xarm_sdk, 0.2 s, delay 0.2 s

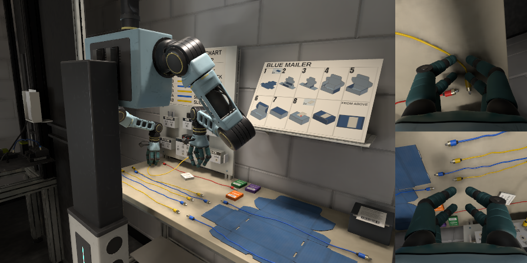R 330 -80 157, 0 0 -100, 15 99 0, 15, tips 19 -16 131, 19 15 131, -19 16 131, -19 -15 131. L 440 384 18, -9 4 -99, 35 94 1, 15, tips 19 16 131, 19 -16 131, -19 -15 131, -19 15 130. Base. Camera -466 -743 520, 75 63 -21, 65 -76 2
right.set_servo_cartesian([330.2, -80.0, 156.8, -180.0, 0.2, 171.3])
right.set_gripper_position(112)
right.move_thumb(18.6, -15.6, 131.4)
right.move_index(18.6, 15.3, 131.2)
right.move_middle(-18.6, 15.7, 130.8)
right.move_ring(-18.6, -15.4, 130.9)
left.set_servo_cartesian([440.2, 384.1, 17.7, 179.4, -5.8, 159.6])
left.set_gripper_position(115)
left.move_thumb(18.5, 15.6, 131.3)
left.move_index(18.6, -15.7, 131.4)
left.move_middle(-18.6, -15.4, 130.8)
left.move_ring(-18.6, 14.9, 130.3)
base.move(0.0, 0.0, 0.0)

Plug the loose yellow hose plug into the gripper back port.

right.set_servo_cartesian([331.1, -79.8, 156.6, -179.9, 0.2, 171.3])
right.set_gripper_position(111)
right.move_thumb(18.6, -15.2, 131.5)
right.move_index(18.6, 14.8, 131.1)
right.move_middle(-18.6, 15.8, 130.9)
right.move_ring(-18.6, -16.1, 130.9)
left.set_servo_cartesian([440.4, 382.4, 62.2, 179.7, -6.0, 159.6])
left.set_gripper_position(114)
left.move_thumb(18.5, 15.0, 130.9)
left.move_index(18.6, -15.4, 131.6)
left.move_middle(-18.6, -15.2, 130.4)
left.move_ring(-18.6, 15.4, 131.7)
base.move(0.1, 0.1, 0.0)
